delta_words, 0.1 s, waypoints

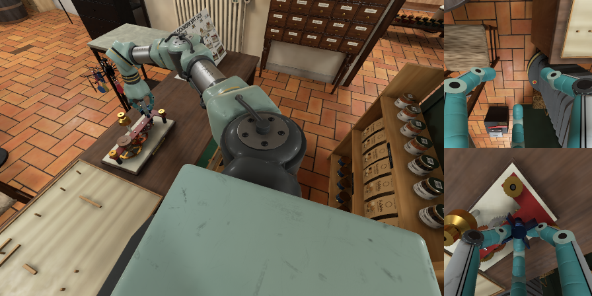R -329 532 601, -1 100 1, 100 1 -5, 13, tips 0 -17 146, 17 11 145, -5 5 145. L -475 392 -283, 0 100 0, -10 0 100, 75, tips 0 46 146, 39 -23 147, -40 -23 146. Base. Head -71 53. Camera 649, 0 80 60, 100 0 0

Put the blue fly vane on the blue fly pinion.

R right 2 down 19 near 4 tipaway 3 tipleft 1 close 13t501514493i482485488m506493495 L right 0 tipaway 1 open 1t500500500i500500500m500500500 B500500500 E502500
